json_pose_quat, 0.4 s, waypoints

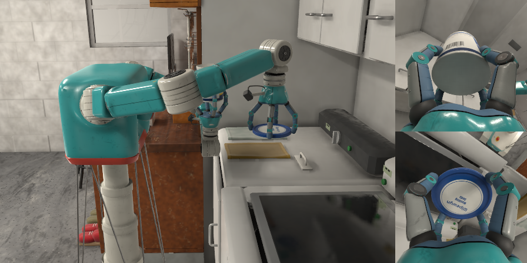R 545 -337 1190, 1 -1 -100, 31 95 0, 104, tips 0 -59 124, 60 0 123, 0 58 123, -57 0 123. L 377 -1 1219, 1 -1 100, -97 -23 1, 87, tips 0 50 123, 49 0 123, 0 -50 123, -51 0 123. Camera 339 -1368 1518, -1 95 -31, 100 0 -1
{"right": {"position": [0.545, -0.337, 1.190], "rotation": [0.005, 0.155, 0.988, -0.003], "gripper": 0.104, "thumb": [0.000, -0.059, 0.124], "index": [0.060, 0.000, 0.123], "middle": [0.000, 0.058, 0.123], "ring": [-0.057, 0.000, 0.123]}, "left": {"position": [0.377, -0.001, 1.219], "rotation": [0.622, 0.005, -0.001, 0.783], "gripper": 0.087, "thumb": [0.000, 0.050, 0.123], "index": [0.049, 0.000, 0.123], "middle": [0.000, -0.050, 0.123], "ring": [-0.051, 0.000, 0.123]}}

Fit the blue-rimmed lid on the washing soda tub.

{"right": {"position": [0.510, -0.262, 1.312], "rotation": [-0.001, 0.153, 0.988, 0.000], "gripper": 0.089, "thumb": [0.000, -0.028, 0.122], "index": [0.009, -0.003, 0.114], "middle": [0.000, 0.010, 0.114], "ring": [-0.008, -0.003, 0.113]}, "left": {"position": [0.377, -0.001, 1.221], "gripper": 0.072, "thumb": [0.000, 0.027, 0.120], "index": [0.002, -0.008, 0.106], "middle": [0.004, -0.002, 0.107], "ring": [-0.009, -0.008, 0.111]}}
